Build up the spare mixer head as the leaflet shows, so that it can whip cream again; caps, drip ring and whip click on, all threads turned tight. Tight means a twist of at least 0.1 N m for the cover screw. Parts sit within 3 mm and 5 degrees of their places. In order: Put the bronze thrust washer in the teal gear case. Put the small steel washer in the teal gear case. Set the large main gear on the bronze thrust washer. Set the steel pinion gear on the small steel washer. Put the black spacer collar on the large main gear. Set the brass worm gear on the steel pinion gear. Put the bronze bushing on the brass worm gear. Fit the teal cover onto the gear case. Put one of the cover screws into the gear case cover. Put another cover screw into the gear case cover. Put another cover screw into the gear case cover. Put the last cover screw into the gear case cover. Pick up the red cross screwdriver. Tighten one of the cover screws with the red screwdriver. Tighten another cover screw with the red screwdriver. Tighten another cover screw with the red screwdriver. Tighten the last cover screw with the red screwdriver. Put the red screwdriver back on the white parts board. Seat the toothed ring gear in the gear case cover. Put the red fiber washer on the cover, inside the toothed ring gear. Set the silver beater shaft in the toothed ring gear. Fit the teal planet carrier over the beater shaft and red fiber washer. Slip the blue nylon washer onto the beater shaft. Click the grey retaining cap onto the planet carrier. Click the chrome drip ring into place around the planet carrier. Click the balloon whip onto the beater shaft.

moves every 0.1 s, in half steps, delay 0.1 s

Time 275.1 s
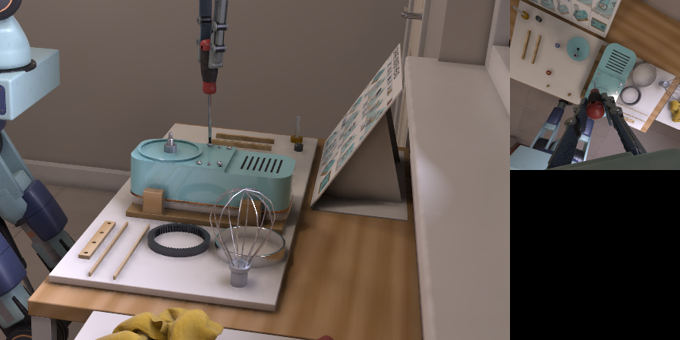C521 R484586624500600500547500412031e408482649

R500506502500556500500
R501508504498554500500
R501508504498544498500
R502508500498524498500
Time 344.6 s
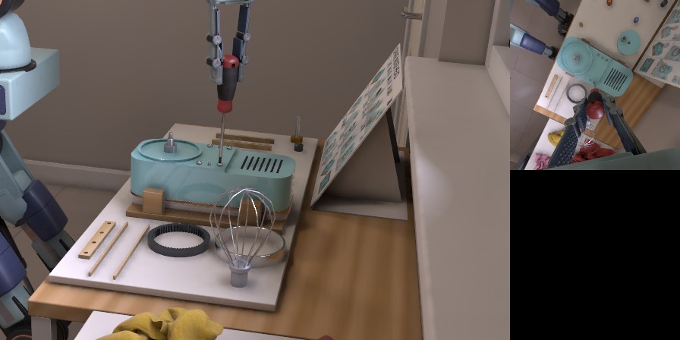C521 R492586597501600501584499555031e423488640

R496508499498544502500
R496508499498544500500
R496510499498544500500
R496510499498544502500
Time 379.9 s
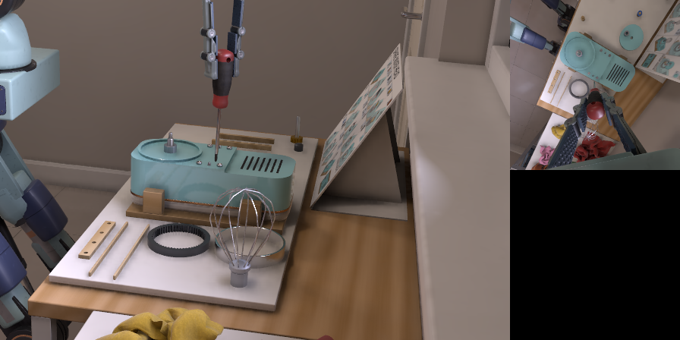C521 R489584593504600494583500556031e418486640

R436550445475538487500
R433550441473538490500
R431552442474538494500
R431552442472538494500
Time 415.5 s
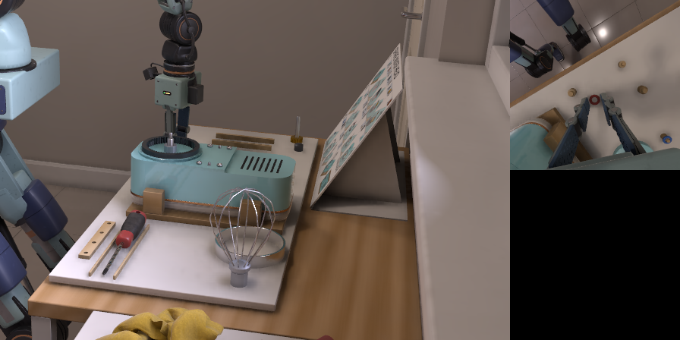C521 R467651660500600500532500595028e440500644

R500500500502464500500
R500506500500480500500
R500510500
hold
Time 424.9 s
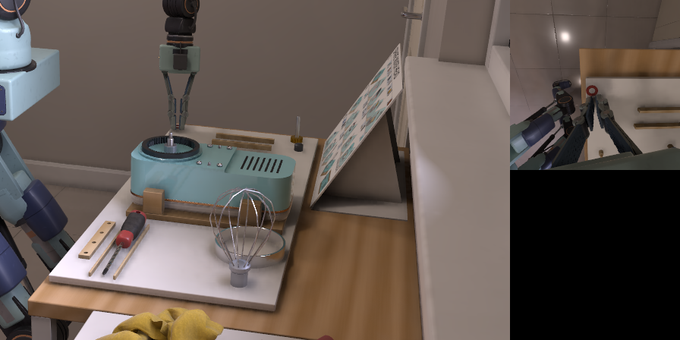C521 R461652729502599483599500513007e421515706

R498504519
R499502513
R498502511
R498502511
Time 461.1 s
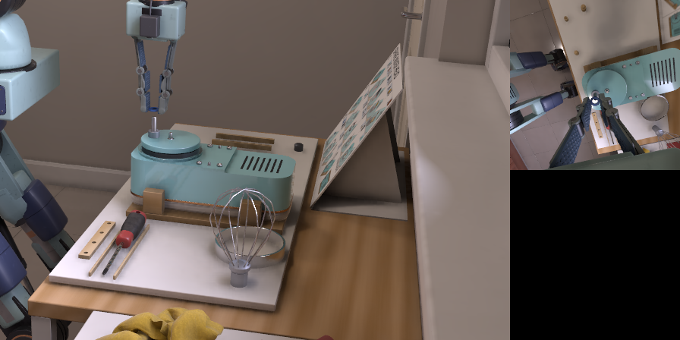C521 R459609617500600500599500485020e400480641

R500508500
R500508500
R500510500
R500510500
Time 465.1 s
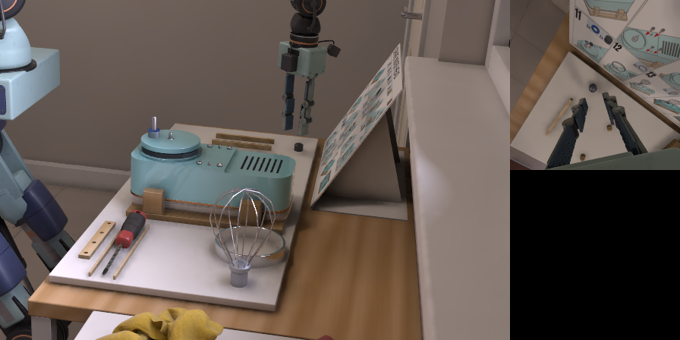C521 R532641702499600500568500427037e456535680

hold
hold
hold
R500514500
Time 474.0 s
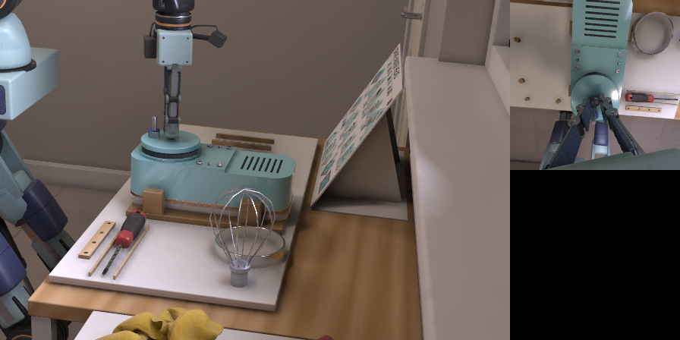C521 R468619616501600501520501402020e416485645

hold
hold
R500506500
R500502500500500500510
R500500500500500500509
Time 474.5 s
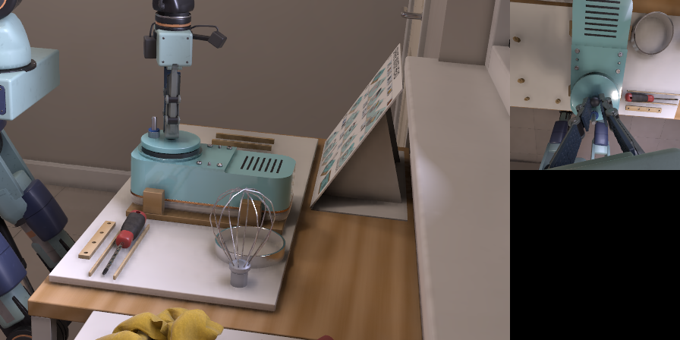C521 R468619616501600501520501402020e416485645

hold
hold
R500496500
R500476500
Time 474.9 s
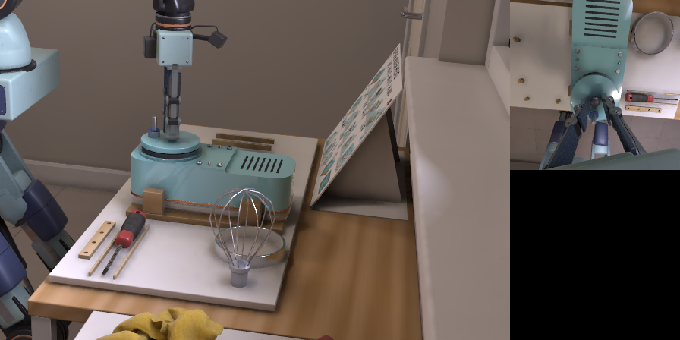C521 R468619616501600501520501402029e416485645

R503456497500498500540
R523462474500486500540
R547484446500472500540
R564510428500460502540
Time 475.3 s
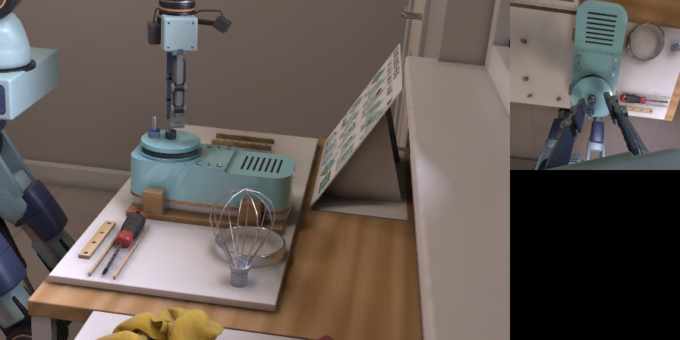C521 R471611612501600501527501404049e413483644

R569526423500456500540
R568536421500456500540
R566538421500456498540
R567544423500458498534
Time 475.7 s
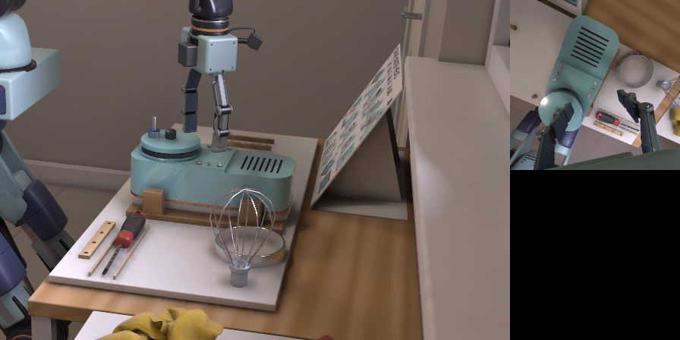C521 R486617595499600501557502418105e429492636

R565550426500460498500
R562562431497462497500
R555572436497464497500
R549576444499468496500
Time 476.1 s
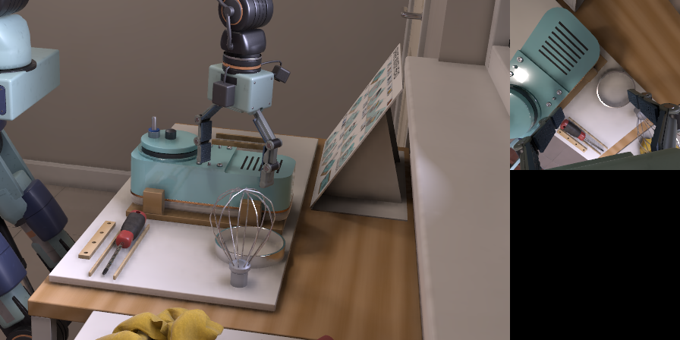C521 R500628579499600501579501438132e443507624

R538574450499472496500
R524560460497484497500
R512542471
R503520485
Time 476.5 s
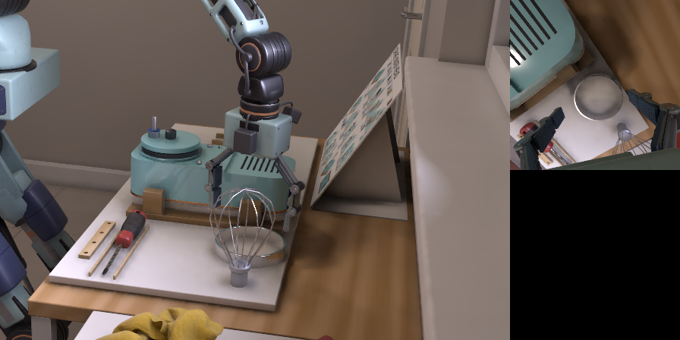C521 R507643569499600501588501452132e451523613

R501506496500500498500
R500500500
hold
R500502500
R500514500
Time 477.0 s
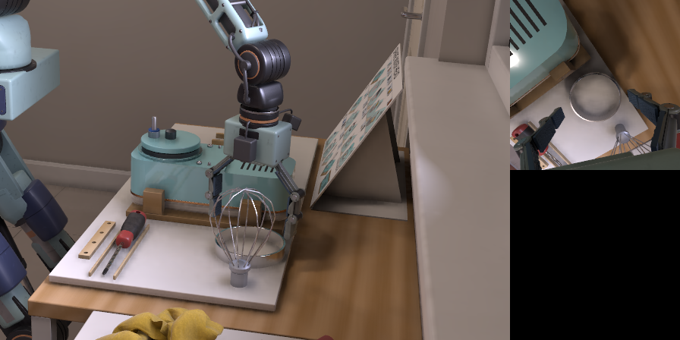C521 R507644568500600500588500452132e452525612

R502528500
R502532500
R500528500
R500524500
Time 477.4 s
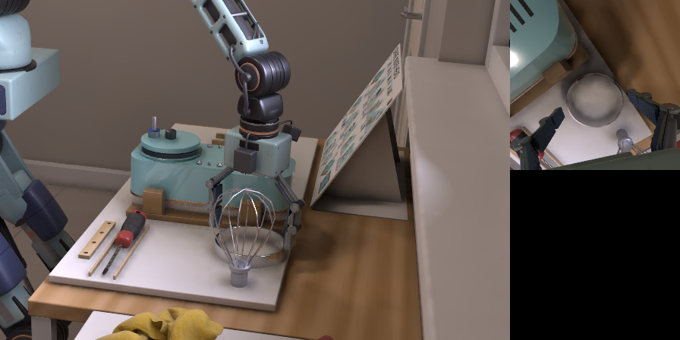C521 R508650568500600500588500452132e453528611

R502518500
R500510500
hold
hold
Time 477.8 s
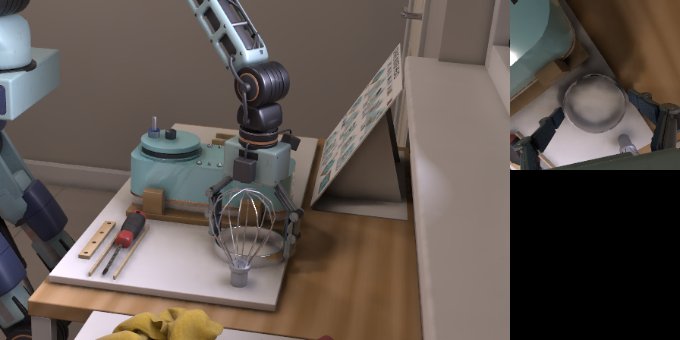C521 R508653568500600500588500452132e454530610

R500500500500500500476
hold
hold
hold
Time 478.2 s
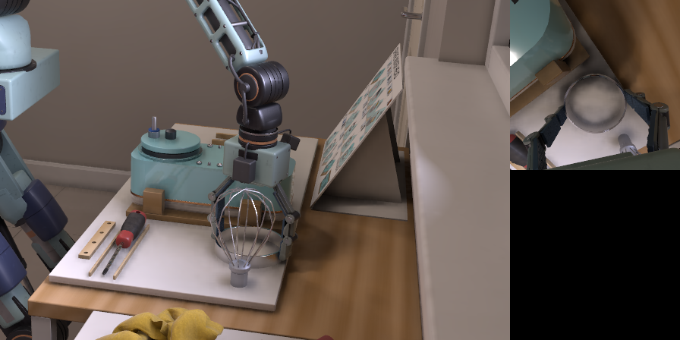C521 R508653568500600500588500452119e454530610

hold
hold
hold
hold
R500482500
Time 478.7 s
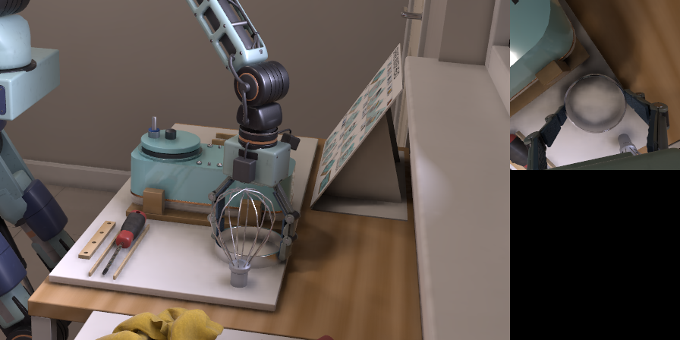C521 R508653568500600500588500452119e454530610

R500462500
R502448500
R502446500
R500446502
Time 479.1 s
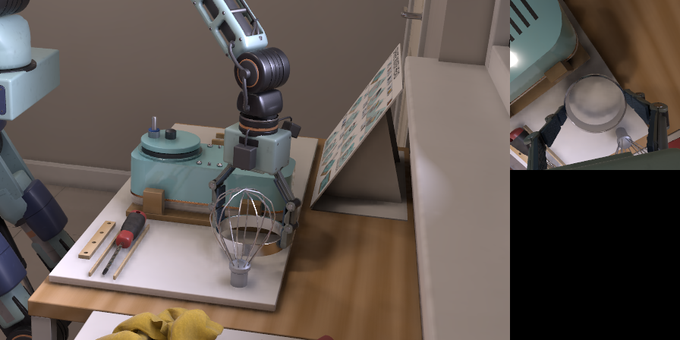C521 R508646568501600500588499452119e452526612

R499446506
R495440522
R486434536
R470432548
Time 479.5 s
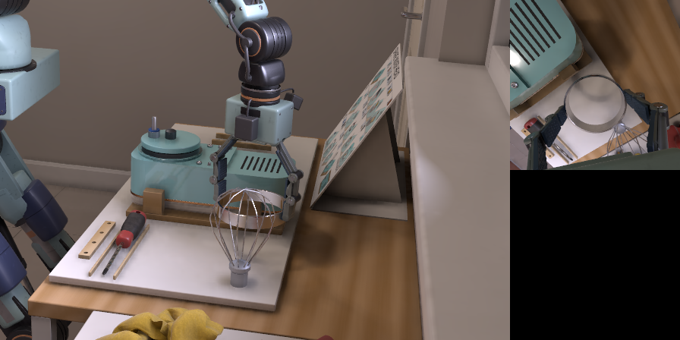C521 R507634570501600500588499452119e449518615

R457434553
R448444561
R441454567
R438460569
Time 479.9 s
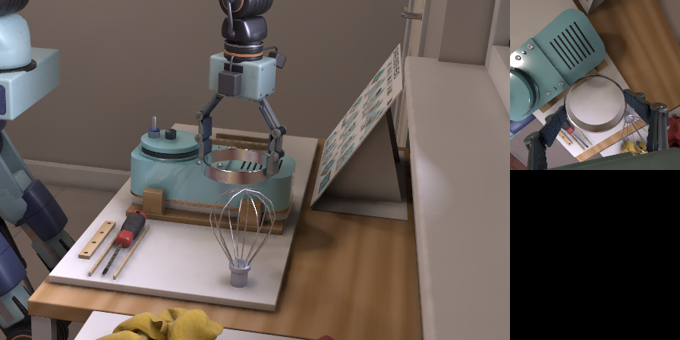C521 R498620582501600500588499452119e439503624

R438462569
R438462571
R438462571500498502500
R436470572
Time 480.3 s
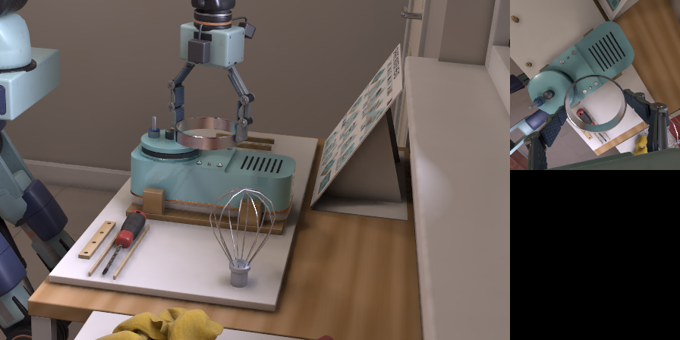C521 R484612597501600500588499452119e425490634

R438486571
R450520559
R461548544
R476554528
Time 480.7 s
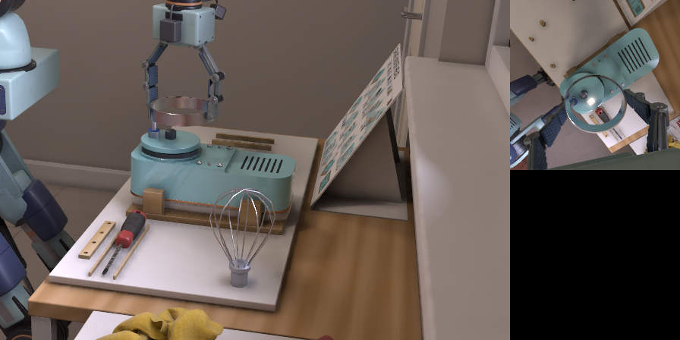C521 R471610612501600500588499453119e412483640

R487540515
R495520505
R498506502
hold
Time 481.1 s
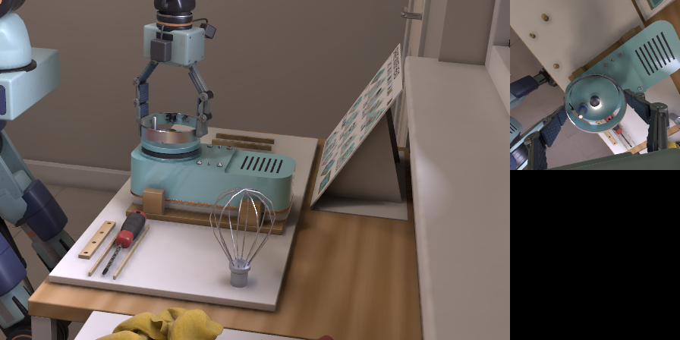C521 R468619616501600500588500453119e415484641

hold
hold
R500504500
R500510500
R500512500
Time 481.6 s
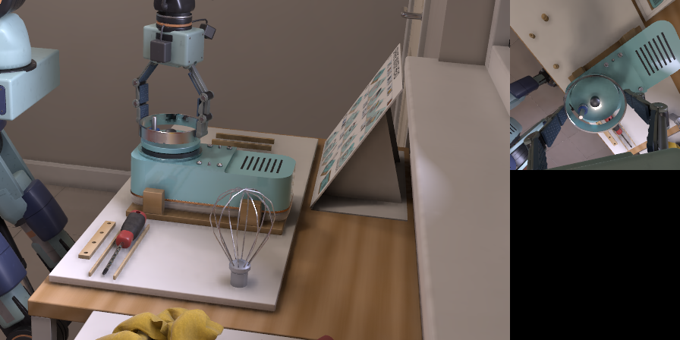C521 R468619616501600500588499453119e415484641

R500510500
R500510500
R500510500502500500500
R500508500
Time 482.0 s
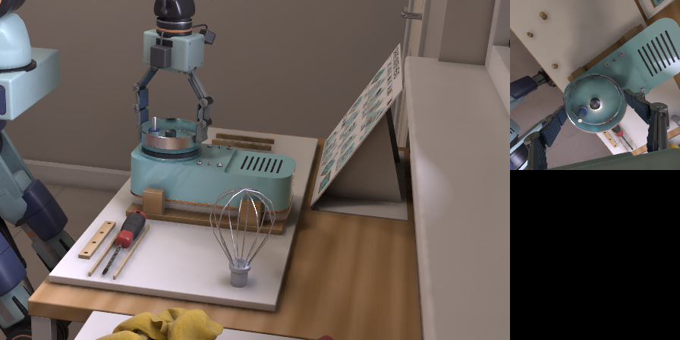C521 R468621616501600500588500453119e417485640

R500508500
R500510500
R500510500
R500508500
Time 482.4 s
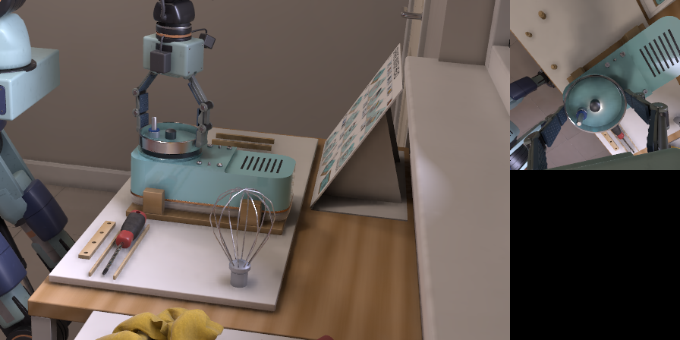C521 R468624616501600501588500453119e419486640

R500508500
R500508500
R500506500
hold
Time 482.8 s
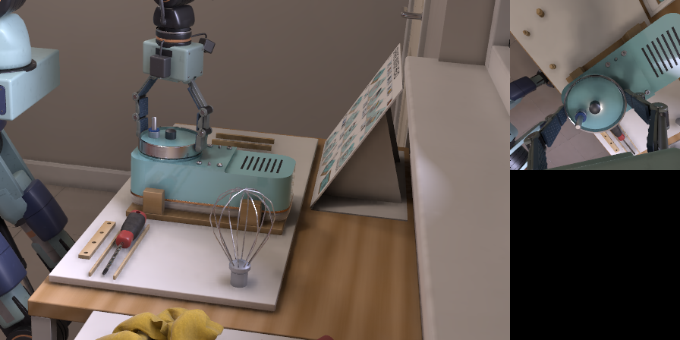C521 R468626616501600501588500453119e420487639

hold
R500502500500500500510
R500502500500500500508
hold
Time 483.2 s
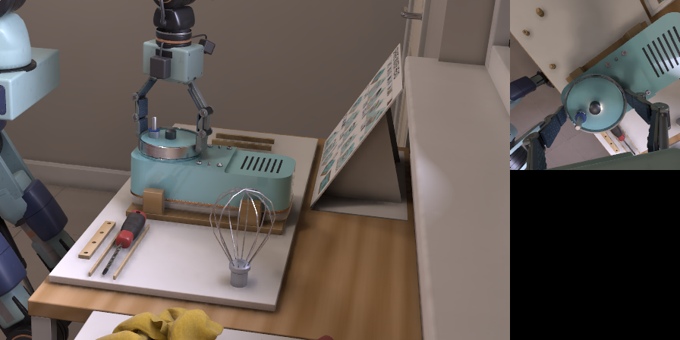C521 R468626616501600501588500453124e420487639

hold
R500494500
R500482500
R500476500
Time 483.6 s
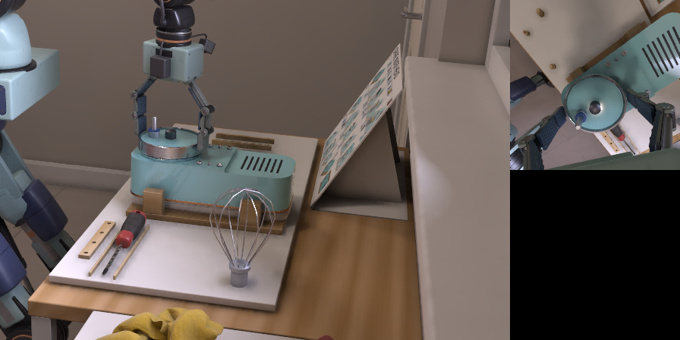C521 R468625616501600501588500453127e420487639

R500476498
R498482498
hold
hold
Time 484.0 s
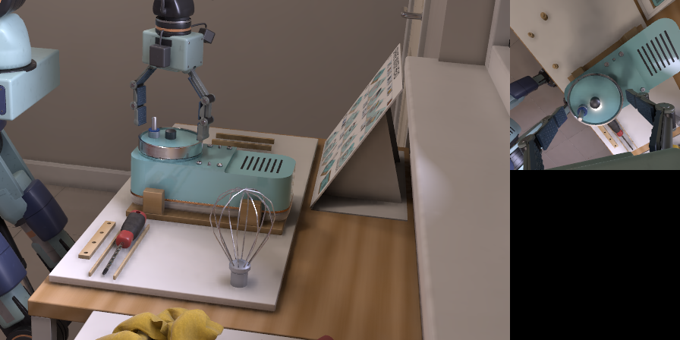C521 R468620616501600501588500453127e416485640

R500502500500500500478
hold
R500500500
hold
hold
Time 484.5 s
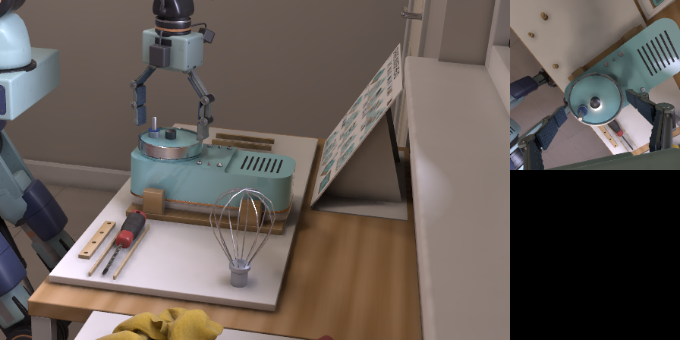C521 R468621616501600501588500453127e416485640

hold
hold
hold
hold
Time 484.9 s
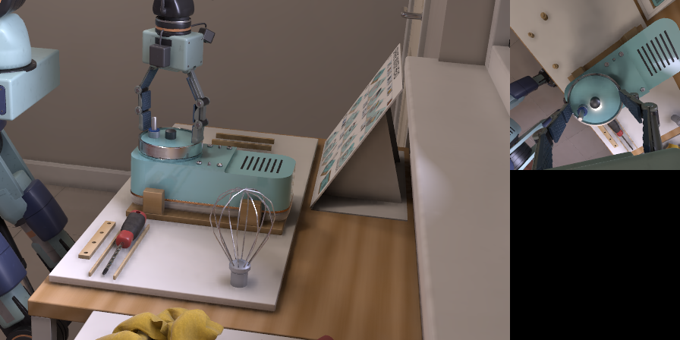C521 R468621616501600501588500453105e416485640

hold
R500504500
R500510500
R500512500
R500514500
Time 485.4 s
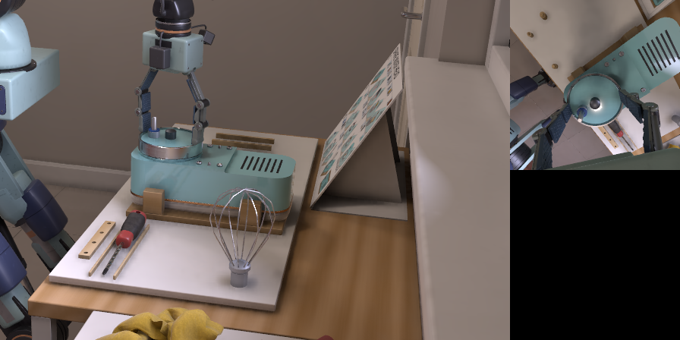C521 R468621616501600501588499453105e417485640

R500518500
R500522500500500502500
R500522500
hold
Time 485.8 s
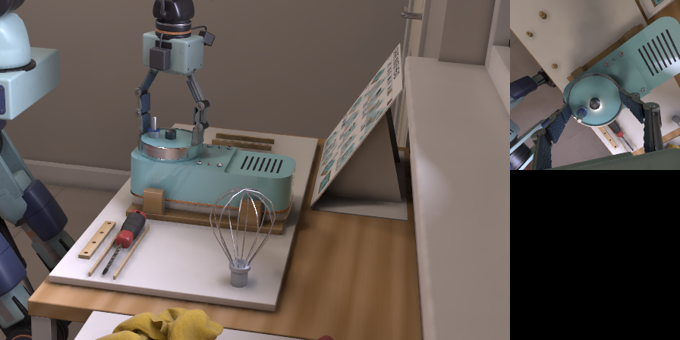C521 R468622615501600501588500453107e418486640

hold
R498496500
R500470500
R500440498502502498500
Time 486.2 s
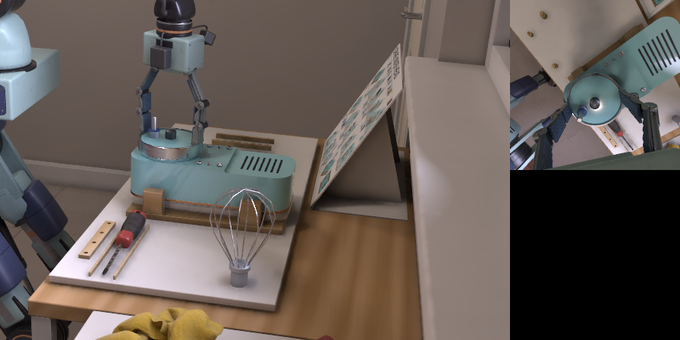C521 R468621615500600501588500453105e417485640

R501422487505506497500
R502444473509510494500
R503478479507508496500
hold
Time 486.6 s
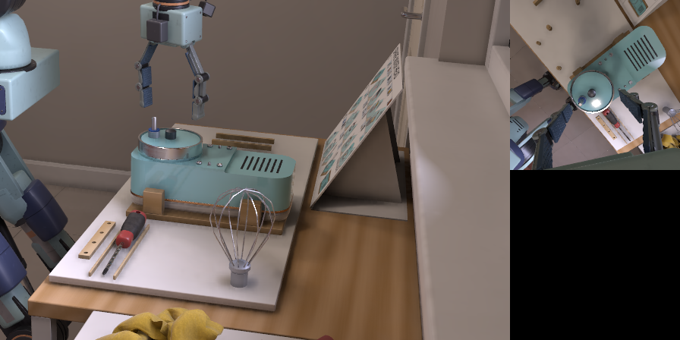C521 R468608612504600505586499448105e408482640

R502502500500500500500
hold
hold
R501494485505506497500
